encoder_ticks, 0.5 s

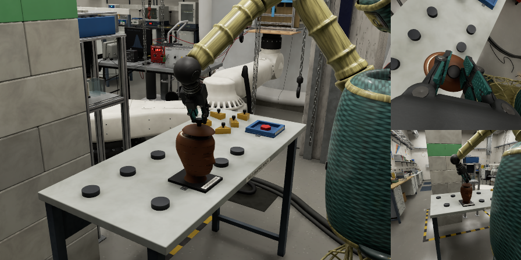R joints 147 6 37 107 127 81 148, 649 -91 267, 1 -58 -81, -100 -2 1, 29. Torso joints 639. Base. Camera 228 1158 686, 31 -89 -34, -94 -33 1
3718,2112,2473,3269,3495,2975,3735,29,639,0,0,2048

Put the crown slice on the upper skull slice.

3706,2108,2464,3258,3481,2966,3730,0,639,0,0,2048
